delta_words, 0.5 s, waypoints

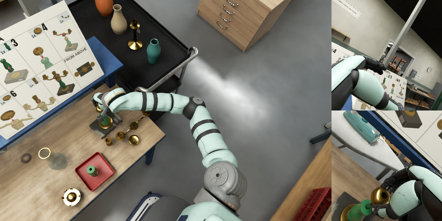R -183 895 404, -9 99 -9, -68 0 73, 31, tips 14 17 105, 20 60 105, 5 60 105. L -345 518 -55, 62 6 78, 75 27 -61, 81, tips 13 10 103, 18 -89 104, 3 -89 105. Base. Camera 1952, 10 91 41, 99 -11 0

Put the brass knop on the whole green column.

R right 1 down 16 close 14t500511498i499493499m501496499 L right 0 tipaway 0 B500500500
